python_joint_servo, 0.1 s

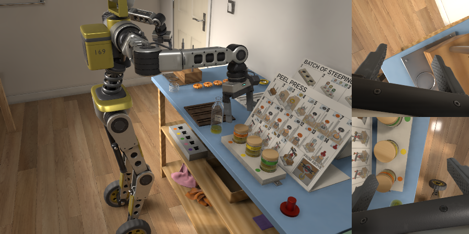R joints 59 102 -59 98 -94 85 -113, 317 -589 212, 7 -19 -98, -93 -36 0, 110. L joints 94 78 -99 128 -117 90 -77, 384 367 170, 26 32 -91, 78 -62 0, 72. Torso joints 471. Base. Camera -234 -1356 716, 33 81 -49, 93 -37 0
right.servo_j([1.029, 1.786, -1.036, 1.708, -1.646, 1.476, -1.975])
right.gripper.move(0.110)
left.servo_j([1.634, 1.355, -1.734, 2.236, -2.036, 1.576, -1.340])
left.gripper.move(0.072)
torso.move(0.471)
base.move(0.000, 0.000, 0.000)

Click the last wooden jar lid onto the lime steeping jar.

finish()
